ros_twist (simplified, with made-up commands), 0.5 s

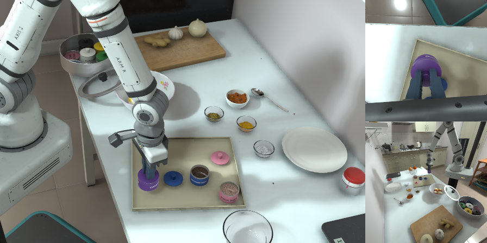R 179 -357 114, 0 0 -100, 46 89 0, 12. Base. Camera -519 -874 1086, 63 39 -67, 57 -82 7

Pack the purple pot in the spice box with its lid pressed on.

twist: {linear: {x: 0.118, y: 0.150, z: 0.081}, angular: {x: 0.00, y: 0.00, z: 0.00}}
gripper: {position: 0.000}
cmd_vel: {linear: {x: 0.000, y: 0.000}, angular: {z: 0.000}}
